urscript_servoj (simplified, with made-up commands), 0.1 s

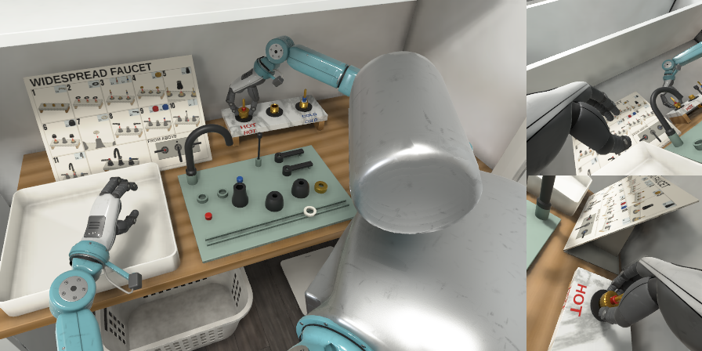R joints 90 50 -65 62 89 -67 -22, 660 -373 89, -1 -1 -100, 87 50 -1, 27, tips 16 26 124, 21 67 125, 4 69 125. L joints 49 42 -34 98 126 -29 -57, 588 109 148, 35 -78 -51, -37 39 -84, 40, tips 15 -19 124, 21 -75 125, 4 -74 125. Torso joints 229. Base. Camera 81 375 709, 40 -60 -69, -82 -57 2
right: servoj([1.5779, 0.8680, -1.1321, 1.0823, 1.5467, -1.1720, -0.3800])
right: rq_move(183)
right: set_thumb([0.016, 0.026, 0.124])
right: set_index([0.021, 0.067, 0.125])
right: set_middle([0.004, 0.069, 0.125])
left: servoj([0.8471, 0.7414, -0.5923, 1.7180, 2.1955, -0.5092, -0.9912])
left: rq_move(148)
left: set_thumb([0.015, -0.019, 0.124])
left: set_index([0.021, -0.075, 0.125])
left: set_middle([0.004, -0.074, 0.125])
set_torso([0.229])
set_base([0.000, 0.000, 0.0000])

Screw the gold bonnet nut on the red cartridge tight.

right: servoj([1.5848, 0.9237, -1.2072, 1.3125, 1.2261, -1.1320, 0.2910])
right: rq_move(223)
right: set_thumb([0.017, 0.047, 0.118])
right: set_index([0.020, 0.054, 0.121])
right: set_middle([0.004, 0.061, 0.122])
left: servoj([0.8479, 0.7411, -0.5936, 1.7175, 2.1945, -0.5084, -0.9906])
left: set_thumb([0.014, -0.019, 0.124])
left: set_middle([0.004, -0.075, 0.125])
set_base([0.000, 0.000, -0.0003])
